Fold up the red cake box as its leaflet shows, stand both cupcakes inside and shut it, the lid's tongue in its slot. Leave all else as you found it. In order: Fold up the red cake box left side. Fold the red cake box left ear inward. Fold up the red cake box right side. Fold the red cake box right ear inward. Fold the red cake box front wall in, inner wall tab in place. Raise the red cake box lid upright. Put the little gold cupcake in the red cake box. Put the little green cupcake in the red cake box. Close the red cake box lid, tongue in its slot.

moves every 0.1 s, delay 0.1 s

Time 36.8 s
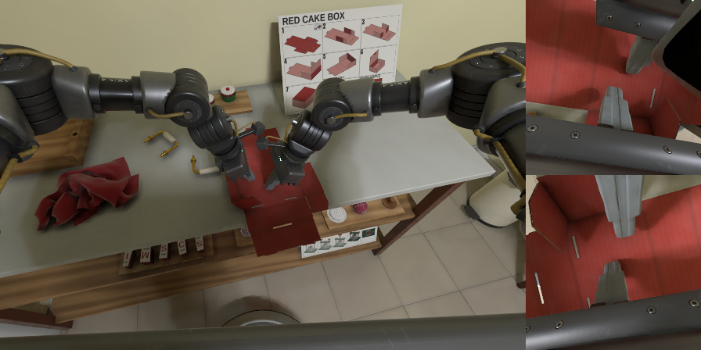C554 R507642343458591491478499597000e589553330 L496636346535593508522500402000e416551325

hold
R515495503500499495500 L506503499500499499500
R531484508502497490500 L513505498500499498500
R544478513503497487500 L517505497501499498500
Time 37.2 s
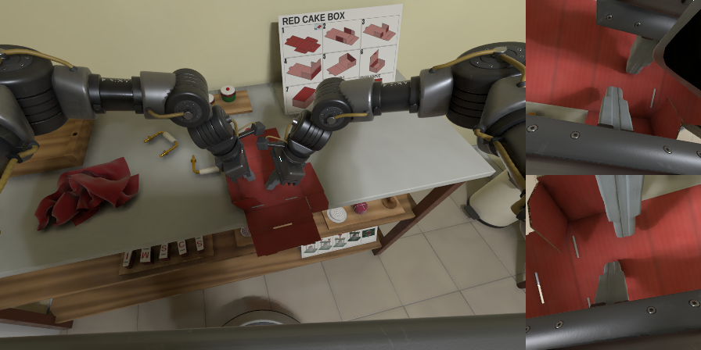C554 R509642343461591491477500597000e590552330 L497636346535593508522500403000e417551325

R550482512504498485500 L518504497501499498500
R552489512504500484500 L517504496501499497500
R553495514504500483500 L517505497501499497500
R553502514504500483500e501483498 L516506498501498497500
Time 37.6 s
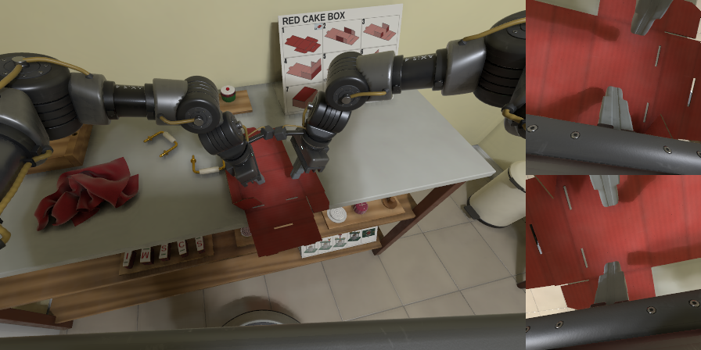C554 R528635348479598495475499597000e593540329 L504638345538592509524500403000e420554325

R550506514504500483500 L516506498
R533510508503500489500 L510508498
R514513503 L505510498
R502514500 L500511499
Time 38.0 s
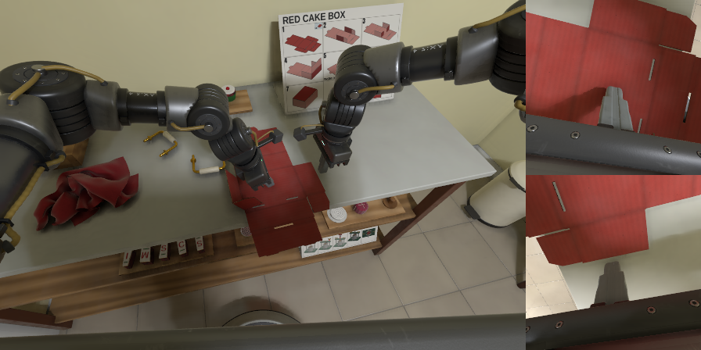C554 R547637353499600500475500597000e594537328 L510641344540591511525500403000e424558325

R498511500500500499500 L499509500
R498506500 L499508500
L499508500500500500500
hold
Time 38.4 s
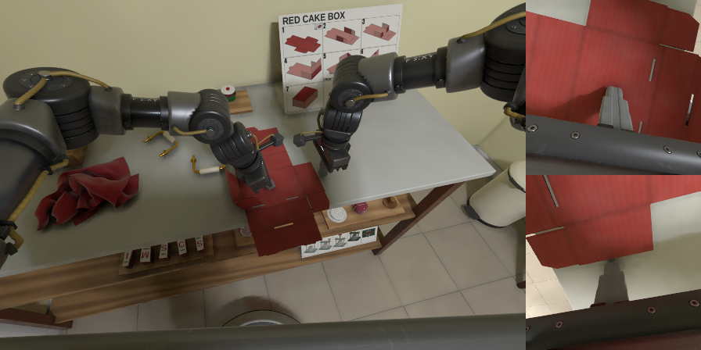C554 R547641353500600500475500597000e593539329 L510642344541591511525501403000e424559326

hold
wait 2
R500501502
hold
R500501502
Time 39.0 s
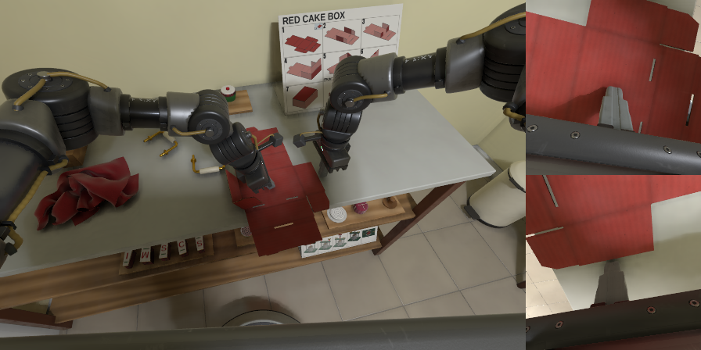C554 R547641353500600500475500597000e592539329 L510642344541590511525501403000e424559325

hold
hold
hold
R501506501
R501511501
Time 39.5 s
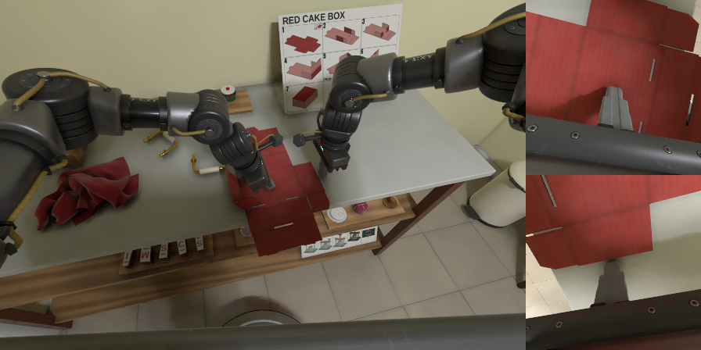C554 R547641354500600500475500597000e592539329 L510642344541590511525501403000e424559325

R498510500
R493504499500499500500
R493501499
hold
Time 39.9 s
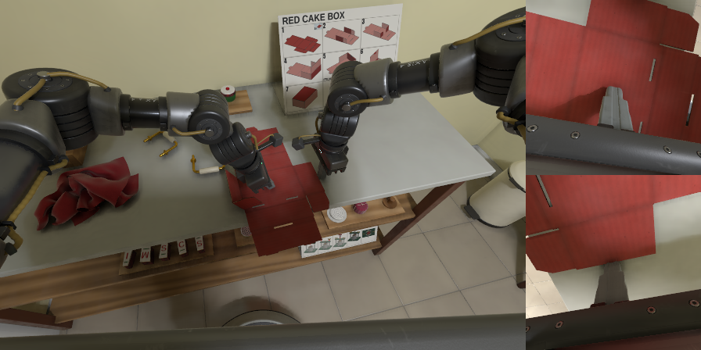C554 R546643353501600501474500597000e591541330 L510642344541591511525501403000e424559325

R494499499
R495498499
R499498500
R502500501
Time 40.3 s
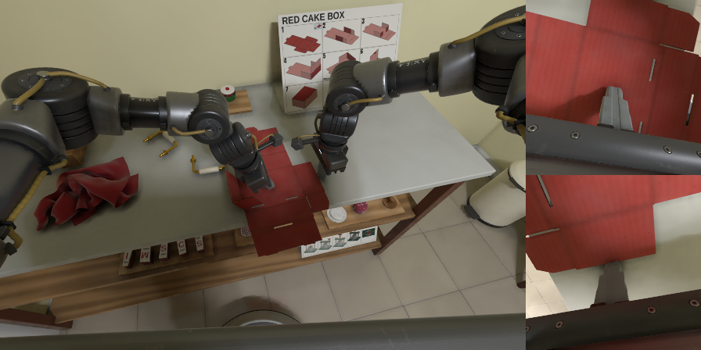C554 R546643353501600501474500597000e591541330 L510642344541591511525501403000e424559325

R503502502
R501504502
R496504500
R493502499
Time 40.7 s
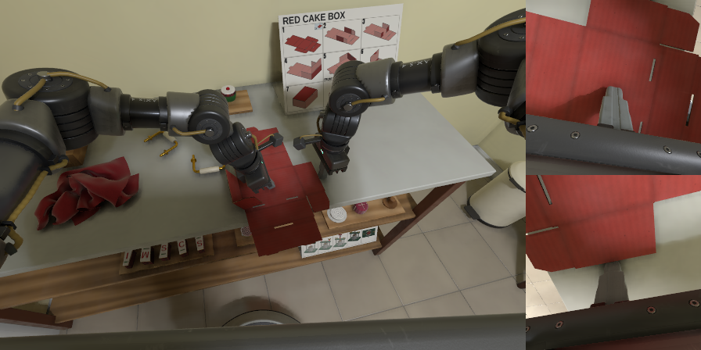C554 R547643354500600500474500597000e592541330 L510642344541590511525501403000e424559326

R493501499499500502500
R494500499498500505500
R494499499497500510500
R494499499496500514500
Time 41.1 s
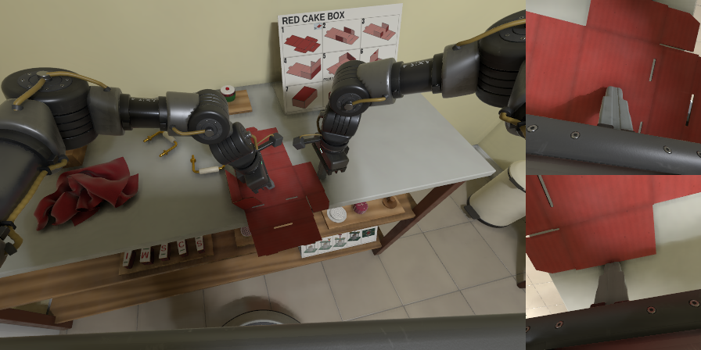C554 R546643353497600499474500597000e593541329 L510642344541591511525501403000e424559325

R494498499496500517500e529505490
R494496499495499518500e529506489 Le502502500
R493492499495499517500
R492490499496499515500
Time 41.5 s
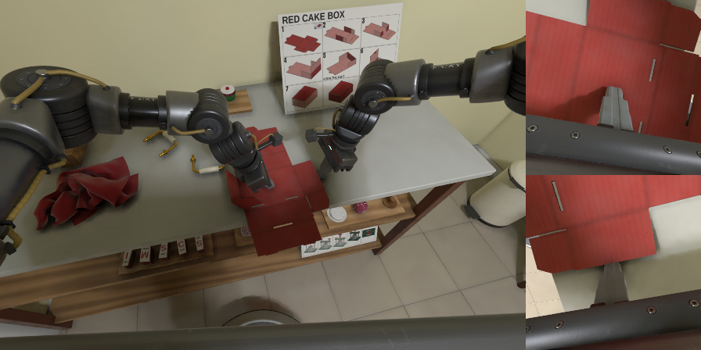C554 R546642353476597494475500597000e603543326 L510642344541591511525501403000e424559325

R489489498498500510500
R485489497499500505500
R482487497
R479485496
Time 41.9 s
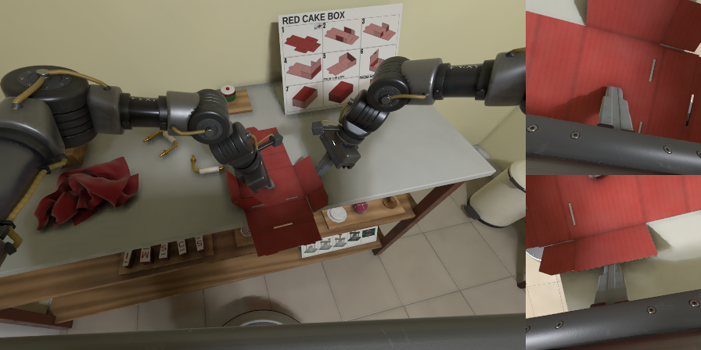C554 R542637352466594491475500597000e609544323 L510642344541591511525501403000e424559326

R476487495
R475491494
R474498494
R476503495
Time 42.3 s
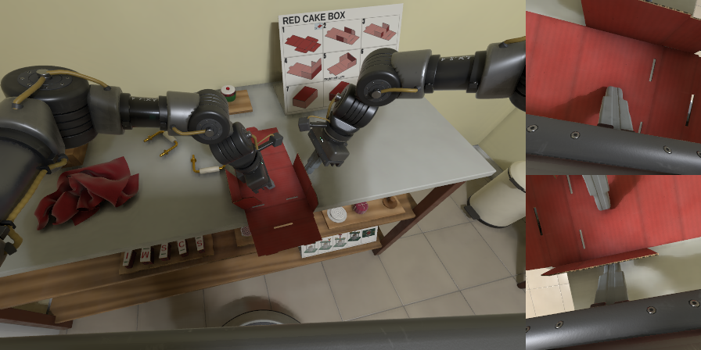C554 R533632350466594491474500597000e605542325 L510642344541590511525501403000e424559326

R479508496
R486508497
R500502500e499498500
R515494505
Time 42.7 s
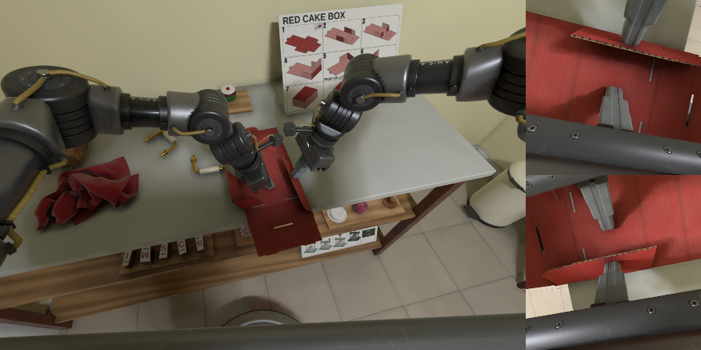C554 R526635348466594491474500597000e600544327 L510642344541590511525500403000e424559326

R525493508
R528499508
R526505508
R520509503
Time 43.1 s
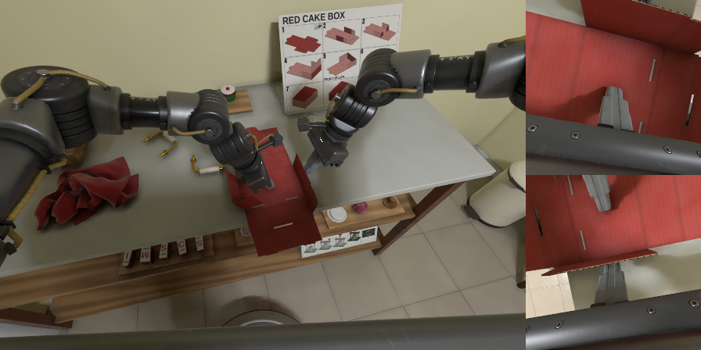C554 R535633350466593491474500597000e605542325 L510642344541590511525501403000e424559326

R513511483
R508513461e522507490
R506513448e524509488
R504512449e520508491
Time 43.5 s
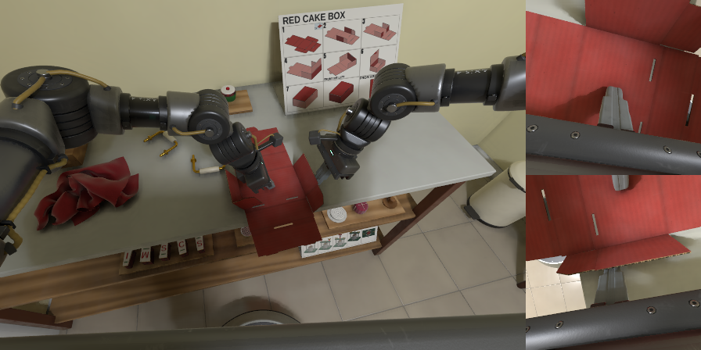C554 R540637341466594491474500597000e612544322 L510642344541590511525500403000e424559326

R495505463
R483498480
R475494494
R473494502
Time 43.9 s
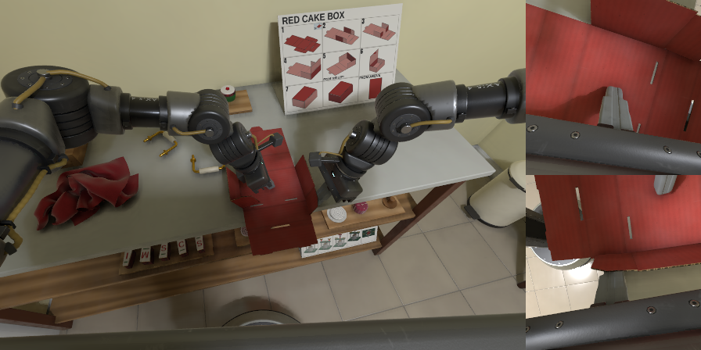C554 R537637328465593492475499597000e616545320 L510642344541591511525501403000e424559326

R474493512
R479493518
R486496522
R491499524
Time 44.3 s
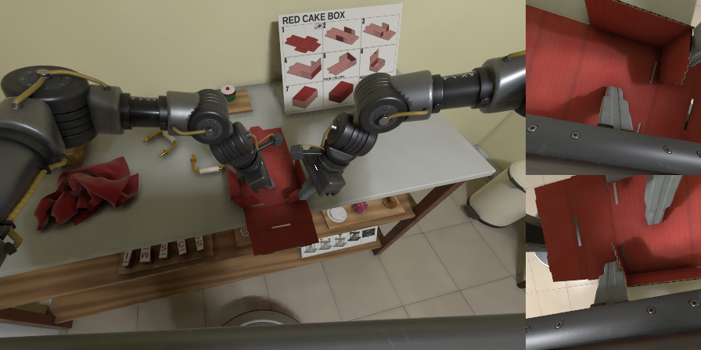C554 R528635333466594491474500597000e606544325 L510642344541590512526501403000e424559326

R496501525
R499503524e492499503
R493504530e483500506
R485504535e474501509
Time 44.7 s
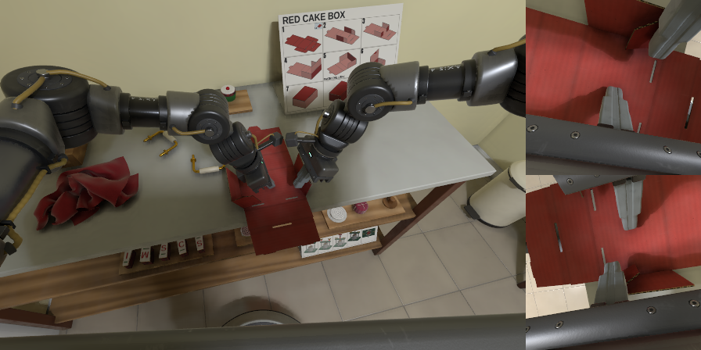C554 R526635343466593491474500597000e601544327 L510641345541590512526501403000e424559326

R480503531e471501509
R482501521
R489499510
hold
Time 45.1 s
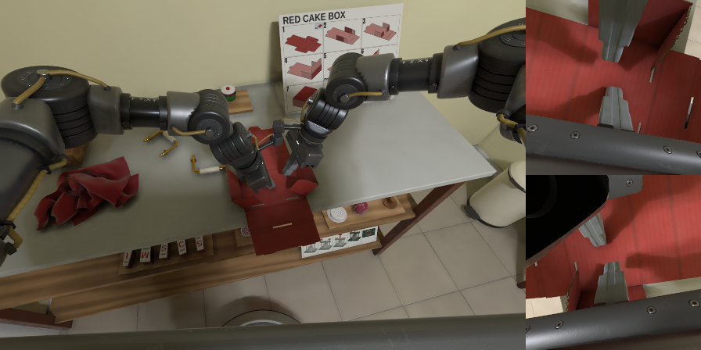C554 R519635351466593491474500597000e593544329 L510642344542590512526501403000e424559325

hold
hold
hold
hold
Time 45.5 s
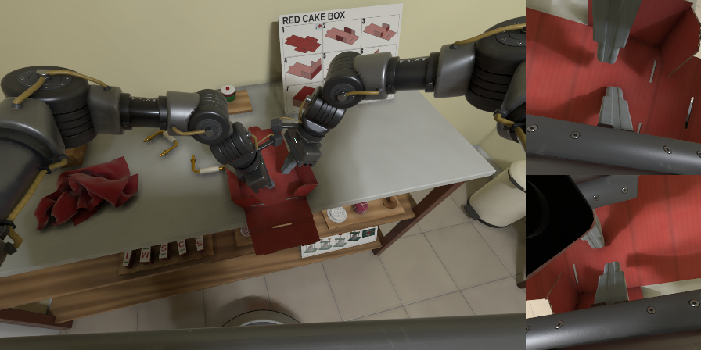C554 R519635352466593491474500597000e592544330 L510642344541590512526501403000e424559325

hold
hold
R507487505506491497540 L495484496500503501540
R513475508512482494540 L491461491502508502540
R513473509514476493540 L485448483507518501540e480457499
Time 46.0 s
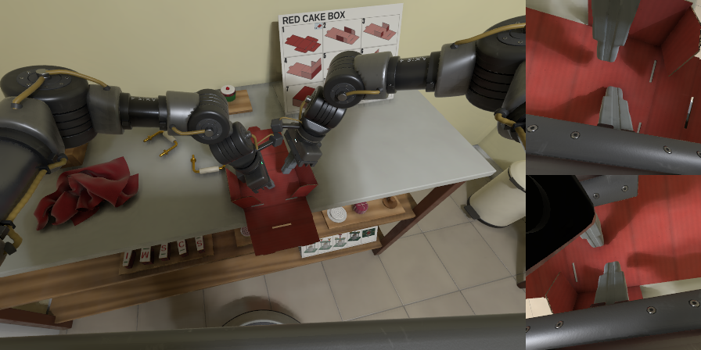C554 R520632352468595493467496594009e592538328 L509638343541591511523501403005e422553325

R510482505513474492540 L479455473511528502540
R508489505512472492539 L479469471514537502539
R506494506511472492500 L484482473515542502500
R507497506510471492500 L487492475515544502500
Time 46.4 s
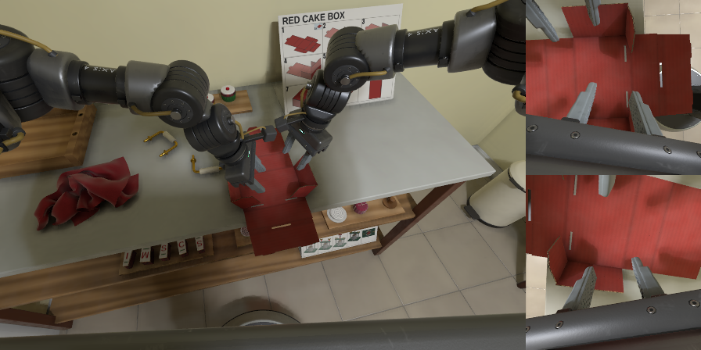C554 R525625355480598501434485574067e588529329 L502622334543590508483517403062e413542324

R506498505509471493500e486484499 L488495475515544502500
R506498504510471493500e487484499 L488496475516544502500e488489495
R505499504510472493500 L488496474516544501500e490488496
R505500505510472493500 L488496475516544501500
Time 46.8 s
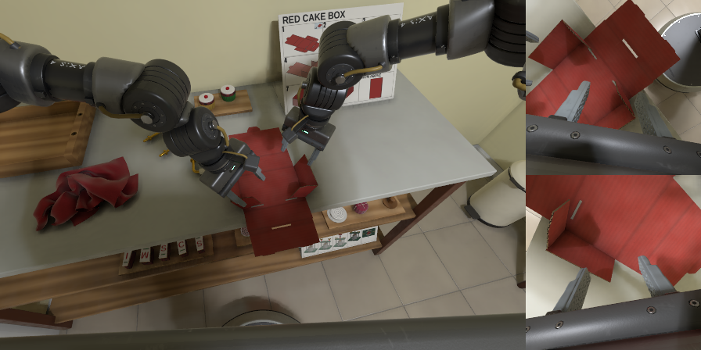C554 R527624357487599507412485545070e584524328 L497620324543590503436533430065e408538322

R505501505509471492500 L488497475516544502500
R504502505509471493500e496498499 L489498473515543501500
R504504505510472493500e501505500 L492500467514542501500
R503513504508476494500e504517503 L500506457507534499500
